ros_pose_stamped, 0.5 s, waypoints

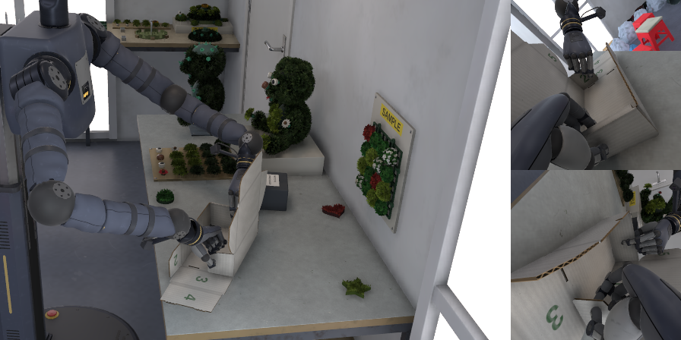R 502 -251 33, 54 -4 -84, 7 100 0, 0, tips 17 38 106, 20 53 107, 6 45 62, -10 43 57, -22 42 51. L 541 -31 49, 0 -20 -98, 16 97 -20, 3, tips 16 -32 124, 16 -55 124, 6 -45 62, -10 -43 57, -22 -41 52. Base. Camera 544 -1702 1038, 2 89 -45, 100 1 7
right_pose: {position: {x: 0.5020, y: -0.2509, z: 0.0333}, orientation: {x: 0.032, y: 0.959, z: -0.010, w: 0.281}}
right_gripper: {position: 0.0000}
right_thumb: {thumb_x: 0.0167, thumb_y: 0.0380, thumb_z: 0.1062}
right_index: {index_x: 0.0195, index_y: 0.0531, index_z: 0.1069}
right_middle: {middle_x: 0.0063, middle_y: 0.0451, middle_z: 0.0623}
right_ring: {ring_x: -0.0098, ring_y: 0.0433, ring_z: 0.0566}
right_little: {little_x: -0.0217, little_y: 0.0415, little_z: 0.0511}
left_pose: {position: {x: 0.5406, y: -0.0308, z: 0.0491}, orientation: {x: 0.078, y: 0.992, z: -0.102, w: 0.007}}
left_gripper: {position: 0.0028}
left_thumb: {thumb_x: 0.0156, thumb_y: -0.0323, thumb_z: 0.1239}
left_index: {index_x: 0.0165, index_y: -0.0555, index_z: 0.1239}
left_middle: {middle_x: 0.0064, middle_y: -0.0448, middle_z: 0.0624}
left_ring: {ring_x: -0.0098, ring_y: -0.0427, ring_z: 0.0574}
left_little: {little_x: -0.0221, little_y: -0.0413, little_z: 0.0521}
base: {forward: 0.0000, left: 0.0000, turn_left: 0.000}

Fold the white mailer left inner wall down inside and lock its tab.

right_pose: {position: {x: 0.5053, y: -0.2500, z: 0.0341}, orientation: {x: 0.031, y: 0.959, z: -0.010, w: 0.281}}
right_gripper: {position: 0.0005}
right_thumb: {thumb_x: 0.0178, thumb_y: 0.0417, thumb_z: 0.1038}
right_index: {index_x: 0.0191, index_y: 0.0501, index_z: 0.1056}
right_middle: {middle_x: 0.0063, middle_y: 0.0449, middle_z: 0.0634}
right_ring: {ring_x: -0.0099, ring_y: 0.0433, ring_z: 0.0567}
right_little: {little_x: -0.0213, little_y: 0.0414, little_z: 0.0518}
left_pose: {position: {x: 0.5328, y: -0.0259, z: 0.0483}, orientation: {x: 0.076, y: 0.993, z: -0.094, w: -0.013}}
left_gripper: {position: 0.0000}
left_thumb: {thumb_x: 0.0157, thumb_y: -0.0394, thumb_z: 0.1228}
left_index: {index_x: 0.0165, index_y: -0.0546, index_z: 0.1236}
left_middle: {middle_x: 0.0063, middle_y: -0.0443, middle_z: 0.0641}
left_ring: {ring_x: -0.0100, ring_y: -0.0432, ring_z: 0.0568}
left_little: {little_x: -0.0218, little_y: -0.0413, little_z: 0.0523}
